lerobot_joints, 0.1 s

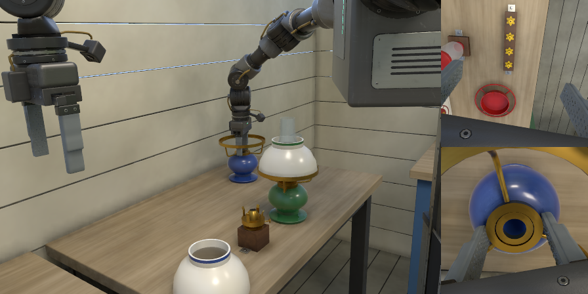R joints 76 63 -124 57 -46 18 102, 424 -681 874, 0 0 -100, 16 99 0, 60. L joints 120 35 -128 106 -65 18 -148, 520 298 1143, 0 0 -100, -82 57 0, 110. Torso joints 878. Base. Camera 193 747 1279, 21 -94 -26, -98 -20 -5
{"right_j1.pos": 76.2, "right_j2.pos": 63.5, "right_j3.pos": -123.9, "right_j4.pos": 57.1, "right_j5.pos": -46.1, "right_j6.pos": 17.5, "right_j7.pos": 102.1, "right_grip.pos": 54, "left_j1.pos": 120.0, "left_j2.pos": 35.1, "left_j3.pos": -127.6, "left_j4.pos": 106.1, "left_j5.pos": -65.1, "left_j6.pos": 17.9, "left_j7.pos": -148.1, "left_grip.pos": 100, "t1.pos": 878.0, "forward.pos": 0.0, "left.pos": 0.0, "turn_left.pos": 0.0}

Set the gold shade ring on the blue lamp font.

{"right_j1.pos": 76.2, "right_j2.pos": 63.5, "right_j3.pos": -123.9, "right_j4.pos": 57.2, "right_j5.pos": -46.1, "right_j6.pos": 17.5, "right_j7.pos": 102.1, "right_grip.pos": 69, "left_j1.pos": 120.0, "left_j2.pos": 35.1, "left_j3.pos": -127.6, "left_j4.pos": 106.1, "left_j5.pos": -65.1, "left_j6.pos": 17.9, "left_j7.pos": -148.1, "left_grip.pos": 100, "t1.pos": 878.0, "forward.pos": -0.1, "left.pos": 0.0, "turn_left.pos": 0.0}
